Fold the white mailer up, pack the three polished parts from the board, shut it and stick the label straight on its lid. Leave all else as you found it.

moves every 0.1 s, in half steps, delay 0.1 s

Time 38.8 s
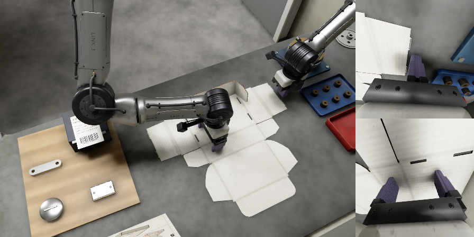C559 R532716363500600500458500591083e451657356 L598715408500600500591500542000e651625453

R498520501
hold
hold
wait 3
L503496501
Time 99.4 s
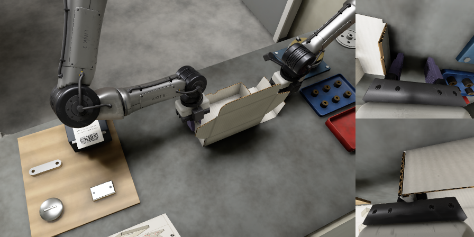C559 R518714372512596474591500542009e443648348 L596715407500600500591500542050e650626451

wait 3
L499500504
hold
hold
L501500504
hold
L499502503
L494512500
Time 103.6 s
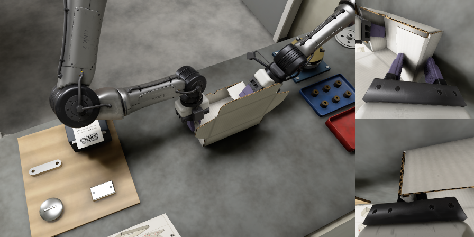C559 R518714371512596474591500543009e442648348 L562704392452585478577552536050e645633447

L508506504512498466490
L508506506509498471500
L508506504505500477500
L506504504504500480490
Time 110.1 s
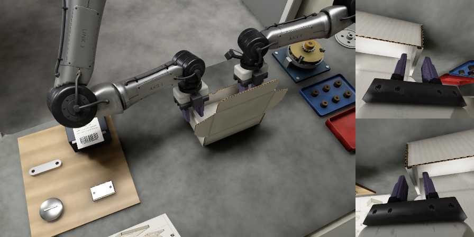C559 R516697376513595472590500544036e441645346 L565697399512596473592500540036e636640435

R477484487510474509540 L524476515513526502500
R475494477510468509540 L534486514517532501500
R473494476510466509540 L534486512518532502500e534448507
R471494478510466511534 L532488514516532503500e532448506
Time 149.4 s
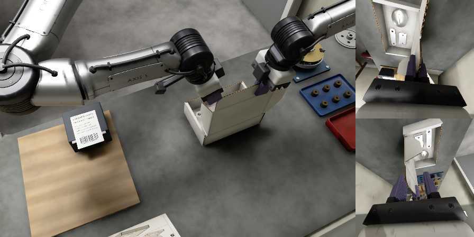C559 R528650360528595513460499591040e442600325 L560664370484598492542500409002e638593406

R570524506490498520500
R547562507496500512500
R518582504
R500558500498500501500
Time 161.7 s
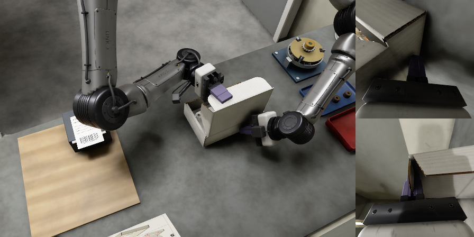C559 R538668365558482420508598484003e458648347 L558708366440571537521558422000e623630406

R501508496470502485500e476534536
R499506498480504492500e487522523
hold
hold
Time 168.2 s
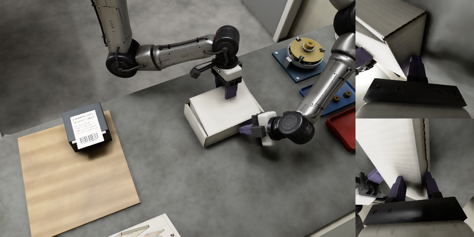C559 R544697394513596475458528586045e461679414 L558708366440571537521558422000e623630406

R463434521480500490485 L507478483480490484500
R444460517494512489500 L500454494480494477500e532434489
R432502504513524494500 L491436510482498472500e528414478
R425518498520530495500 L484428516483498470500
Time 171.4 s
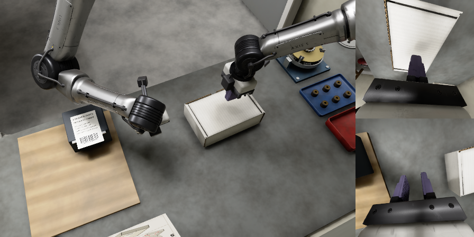C559 R485693363499590543592484535030e418664387 L546688383492600496545500410000e619600390

R491498486504512507500e494490483 L521488474496500508500
R481498475511522515500e488480466 L536480456493500515500
R479496469515528520500e486474460 L531484462493500511500
R476496472514528523500e487474462 L514494480
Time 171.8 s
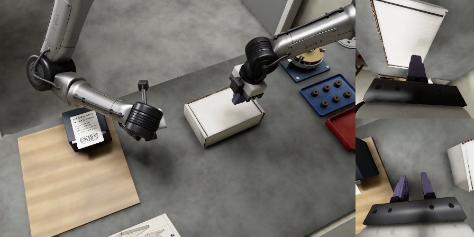C559 R482692358497587549597491521030e416660381 L552685376485599492545500411000e626596395

R470496474510526524500e485472463 L500500494501500502500
R471496476509524527500e485470461
R473496477509524527500e486468460
R473496477509522527500e489468461
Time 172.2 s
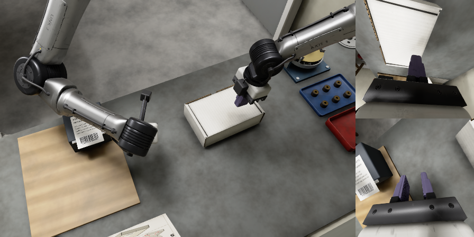C559 R475691353490581558599513499030e413653373 L552685375484598492545500410000e626596395

R473496477510522528500e492468463
R473496477510522528500e492468465
R474496479507522527500e493468468
R474496479507524527500e494470470
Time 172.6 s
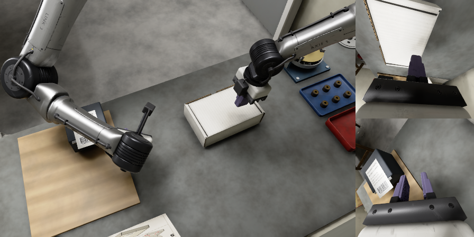C559 R470690348484575564594532486030e411646365 L552685375484598492545500411000e626596395

R473496477510524528500e495470468
R473496477508522529500e497470467
R472496480506520530500e498468469
R473498482505518532500e500466470
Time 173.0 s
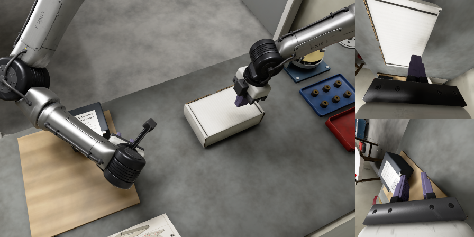C559 R464690344480567572581553474030e410640358 L552685375484598492545500410000e626596395

R471498482505516532500e502466470
R471496482503514533500e502466470
R471496482503514535500e505466471
R471496484503514535500e507468470
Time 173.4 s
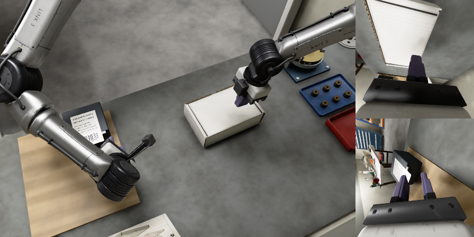C559 R458689340472558576561572467030e411632352 L552685375484598492545500410000e626596395

R471496484503514533500e507468472
R471496484501514534500e510470473
R471496484501514535500e514470472
R471498484503514535500e516472473
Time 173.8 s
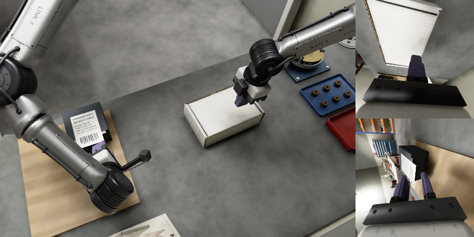C559 R451688336467549581536586463030e413625346 L552685375484598492545500410000e626596395

R472500493507512532500e516478478
R473504503508510529500e515482482
R482506510506506517500e507488489
R491504510e499490496
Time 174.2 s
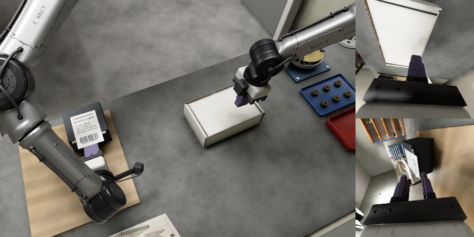C559 R446689336464538585515593465030e416621342 L552685375484598492545500410000e626596395

R496502506e497494499
R499500503500500500500
hold
hold
R496510508513500506494e519508494
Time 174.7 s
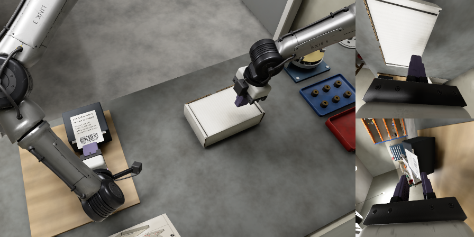C559 R445689337464538586514593465030e416621342 L552685375484598492545500410000e626596395

R493520515527500510500e542510481
R493522517532500512500e560508471
R491518518532500512500e566506471
R488518521530498513500e566508477
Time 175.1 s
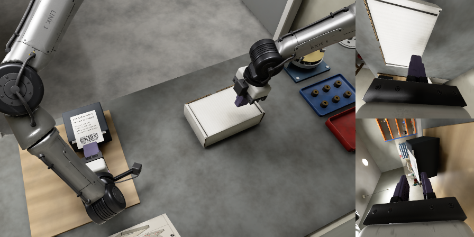C559 R444693340462518591507598484024e427623336 L552685375484598492545500411000e626596395

R486516528527498512500e560510484
R487508530517500507500e527504493
R486502528e496494499
R489500517
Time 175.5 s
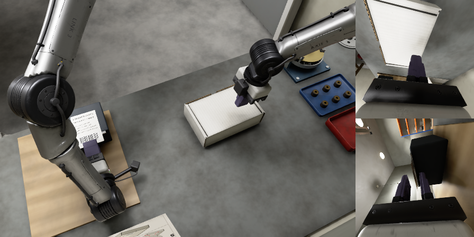C559 R441696346461500592500600500024e434624335 L552685375484598492545500410000e626596395

hold
R503500501
R503500501500500500476
hold
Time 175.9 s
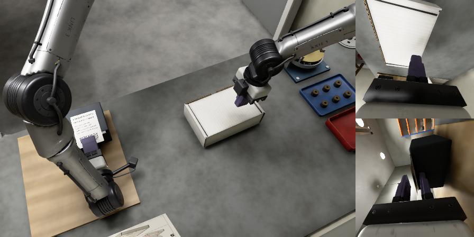C559 R440695348461500592500600500024e433623335 L552685375484598492545500411000e626596395

hold
hold
hold
hold
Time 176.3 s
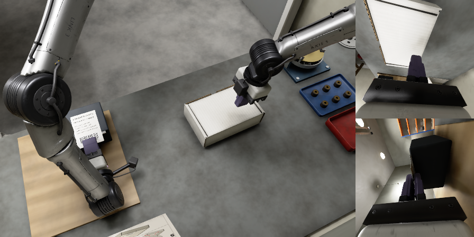C559 R440695348461500592500600500000e433623335 L552685375484598492545500410000e626596395

hold
hold
R501486496
R502468493499500498500
R511438483496500489500
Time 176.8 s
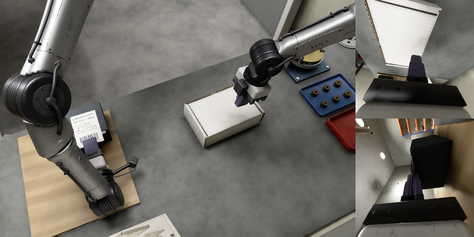C559 R440693348461500592500600500000e432620334 L552685375484598493545500410000e626596395

R520418478494500481500
R540428488491500473500
R561448505491500467500
R575464515490498463500
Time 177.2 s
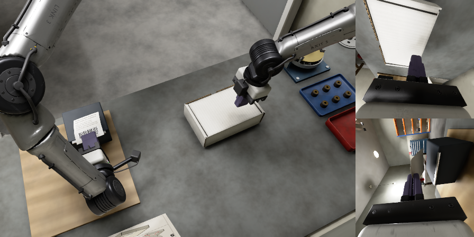C559 R447678345462512592517598494000e424608332 L552685375484598492545500410000e626596395

R575472517490498463500e500476494
R575476517490500465500e508476491
R575478517490498465500e508484493
R566484513490496463500e503490497
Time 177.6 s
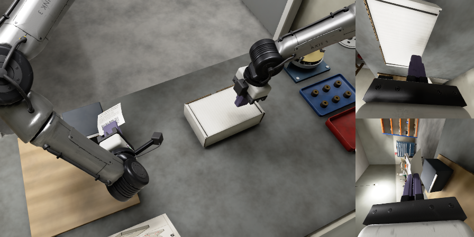C559 R466672349466531589546588487000e425603331 L552685375484598492545500410000e626596395

R552490510488494464500
R535498505486492467500
R525504500487490468500
R520508497487490468500
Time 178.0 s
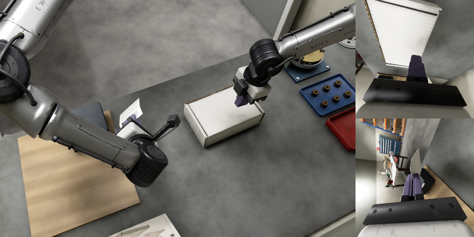C559 R475671350471547583568571483000e424601331 L552685375484598492545500410000e626596395

R520508497486490467500
R520506497485488467500
R518506498485488469500
R520506497487488468500
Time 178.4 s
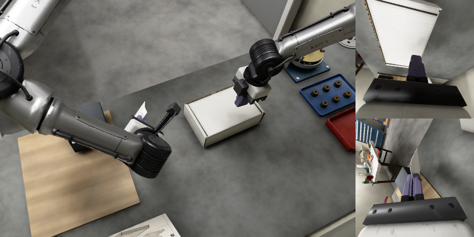C559 R479672350477561576583553483000e422601332 L552685375484598492545500410000e626596395

R520508497486488467500
R521506499485488467500
R519506500483486470500
R516504499483484474500
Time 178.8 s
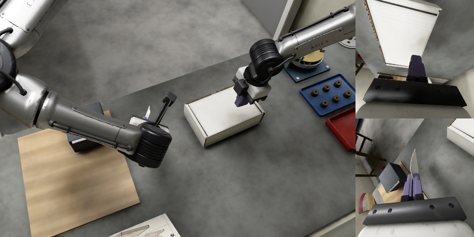C559 R483674350486573567595529487000e419601333 L552685375484598492545500410000e626595395

R516504499481482475500e494492502
R516504499479480475500e496492501
R515502499480478477500e494494502
R515502501480478479500e494496502
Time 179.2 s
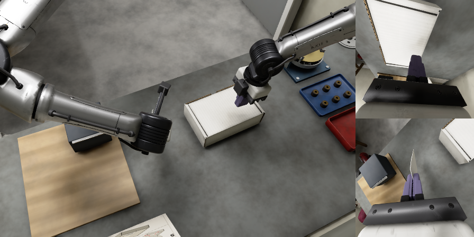C559 R487675349493584553600509499000e417599334 L552685375484598492545500411000e626596395

R515502501480480479500e492496503
R516502499478480478500
R516502499478478478500
R517502501480478477500
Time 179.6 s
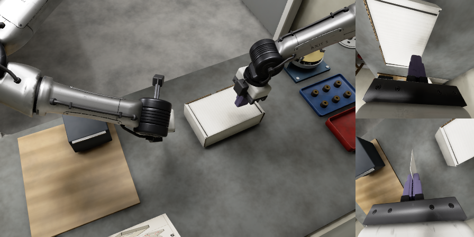C559 R490675349500592538599494515000e416599334 L552685375484598492545500410000e626596395

R515502501480478477500
R515502501478480478500
R515502501481480481500
R511500501488488489500
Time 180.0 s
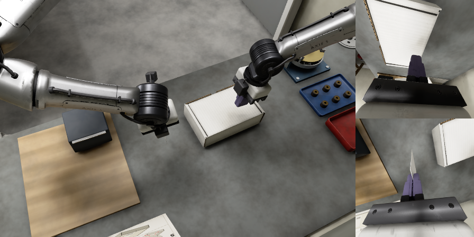C559 R494675350511597524593482533000e414599336 L552685375484598492545500410000e626596395

R504500501
hold
hold
R507502502490490495500
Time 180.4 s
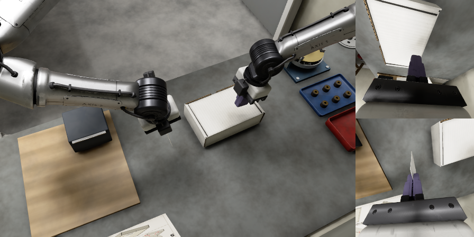C559 R495675350513597521591480537000e413599336 L552685375484598492545500411000e626596395

R513502502478478491500
R516500505473476490500
R518500504472476493500
R518500504472476493500
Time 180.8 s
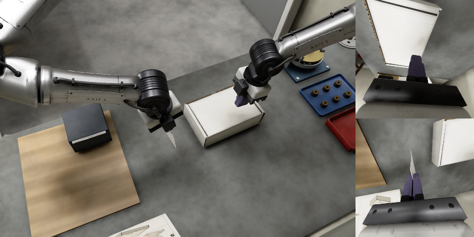C559 R498676350517598505581483556000e415601335 L552685375484598492545500410000e626596395

R518500504472478493500e516504492
R516500505471478495500
R518500504471476495500
R518500504472476493500
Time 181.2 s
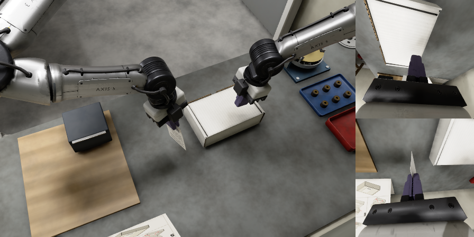C559 R502676351522597489571492570000e419603334 L552685375484598492545500410000e626596395

R516500505472476493500
R516500505473476494500
R519500506473478494500
R520500508472478497500
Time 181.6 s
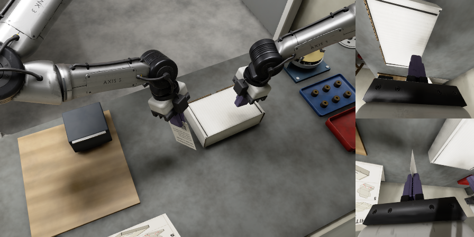C559 R506676352530592474557505582000e422607333 L552685375484598492545500410000e626596395

R519500513468478500500
R520502514467480503500e545526489
R518502517468482505500
R519500519468484507500
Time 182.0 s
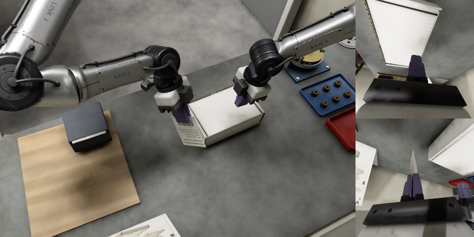C559 R510676355535584458543526587000e431612331 L552685375484598492545500410000e626596395

R519500519468484507500
R519502519468482507500
R520502521468482507500
R518502521468484507500
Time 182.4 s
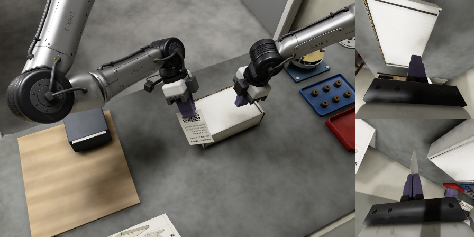C559 R514676359538573443530548582000e442620330 L552685375484598492545500410000e626596395

R517504524467484507500e538548512
R515506526467486509500e524564528
R512508530468488511500e519572536
R510508530466488512500e517570538
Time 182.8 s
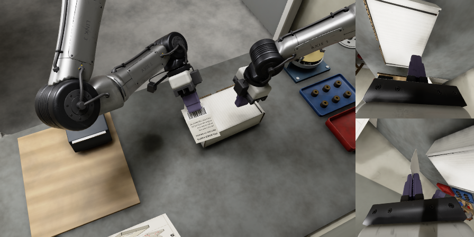C559 R518677366541558430515571568000e449632336 L552685375484598493545500410000e626596395

R511508532467490514500e517568543
R516510535467490514500e520564546
R521512537466490512500e523562549 L497500499
R533516542467492514500e531566555 L489504491501500497500
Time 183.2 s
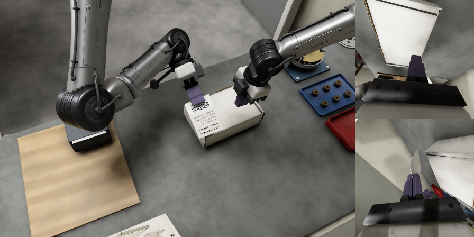C559 R521679372542545421504586551000e453647346 L552685375484598492545500411000e626596395

R546520548467492515500e536570568 L478506484
R556522553467494515500e537570578 L474506479501502497500
R555522551468494513500e538560576 L474504479
R536520532482496508500e519538550 L472504480501500497500
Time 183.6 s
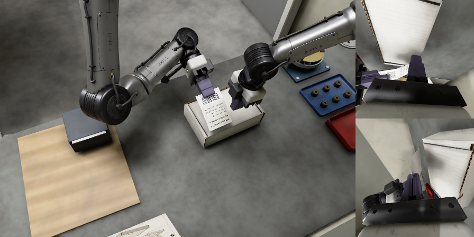C559 R531683383542529414492596528000e462661361 L547686371486599494544500410000e620597390

R511516509497498503500e496518525 L474506479501500497500
R499508496e490506508 L482504485
L494500496
R503500503
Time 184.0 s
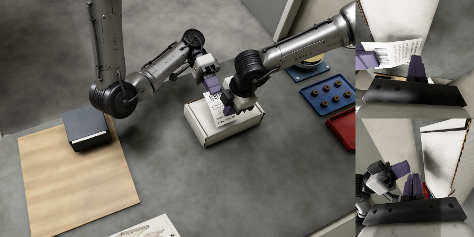C559 R534686385542526413489597523000e461664365 L543687368487599494544500410000e616598387

hold
R498502501501500502500 L497502499499500498500
R501512502503500501500 L498508501504500492500
R503524503505500502500e487510519 L499516504506500487500
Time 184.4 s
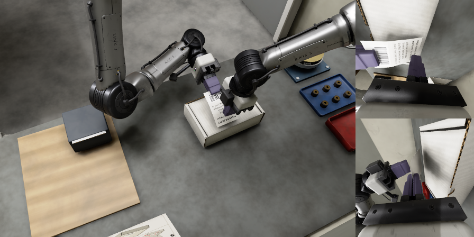C559 R534687386542526413488596524000e461664365 L543687368489599495544500410000e614598387

R501528508513500506500e472516529 L498522507507500485500
R495530510520500510500e465518533 L494526508507500485500
R494532508525500511500e465516533 L496530508505500490500
R498530505523500511500e468512530 L498534507
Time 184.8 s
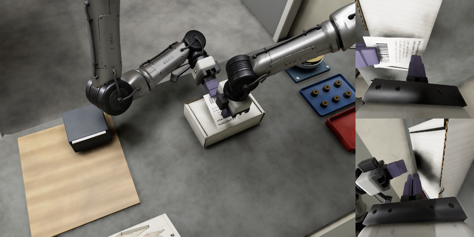C559 R534693387540539417483592535000e454668372 L542692369499600500544500410000e608600384

R499518504513500508500e481508519 L499534504
R499506503505500502500 L499532503
L500528500
R500500500 L500526500e501530508
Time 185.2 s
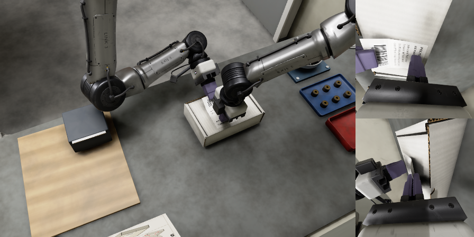C559 R534696388538547421479588543000e452669374 L542700370500600500544500410000e606606384

L500516500
hold
hold
R500500500500498500512
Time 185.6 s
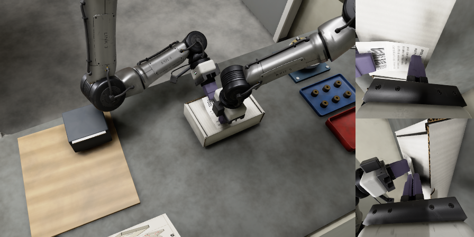C559 R534697388538547421480588543000e452669374 L542701370500600500544500410000e607607385

hold
hold
hold
R499498503500500500500
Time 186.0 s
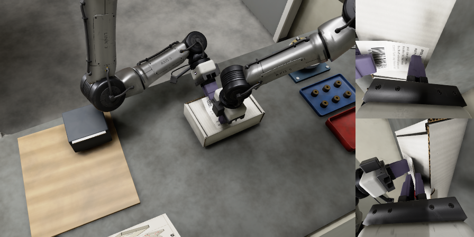C559 R534697388539547421479588543012e452669374 L542701370500600500544500410000e607607385

hold
R498500501
hold
hold
hold
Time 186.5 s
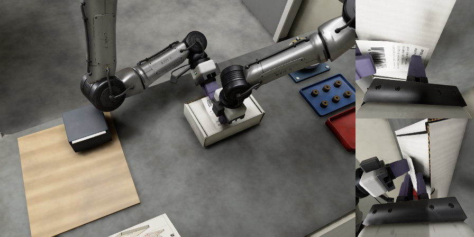C559 R534696388539547421479588543012e452669374 L542701370500600500544500410000e607607385

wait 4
R494500506
R490498514e487508519
R488496521e478514535
R482490529500500500540e469514544
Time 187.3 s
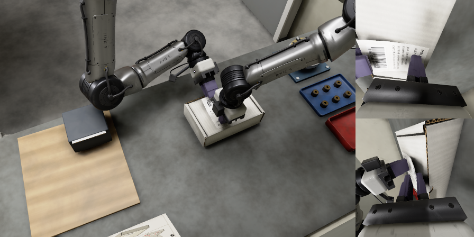C559 R533696390539547421479588543012e449670378 L542701370500600500544500410000e607607385

R459478539500500500540e443512562
R431472545500500500540e411506575 L499512503
R407476525500500500540e387488560 L496498508
R396480498498500501540e384466520 L493486515
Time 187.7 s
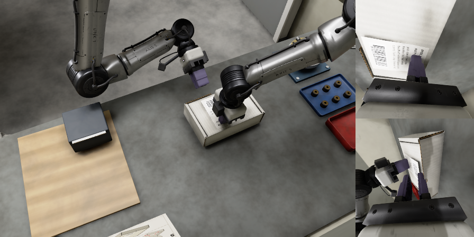C559 R519691398539548421479588543026e431671392 L542700371500600500544500410000e607607385

R394484479498500501540e392448486 L482488534
R403488476499500498540e407442475 L476500546
R439494487499500498540 L481516538
R480498496500500500540 L494524515
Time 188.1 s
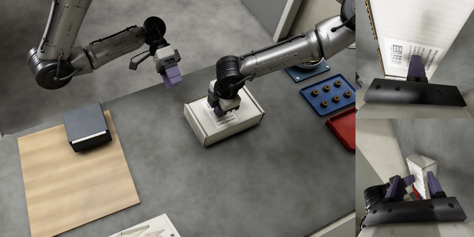C559 R499688394539547421479588542067e412660388 L537701379500600500544500410000e606609385

L505516502
hold
hold
hold
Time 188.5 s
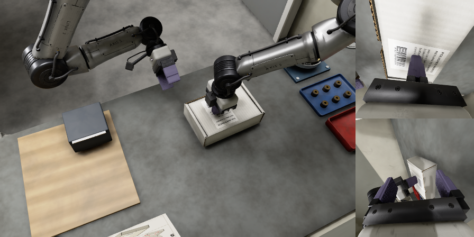C559 R499688394539547421479588543093e412660388 L537701379500600500544500410000e605610385

hold
L505510502
L502498506
R501500502 L499484515
L485486537
L474502549
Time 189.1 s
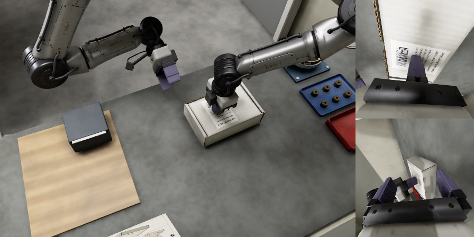C559 R500688394539547421479588543093e412660388 L537699381500600500544500410000e605610385

L481518536
L494524513
L502516499
hold
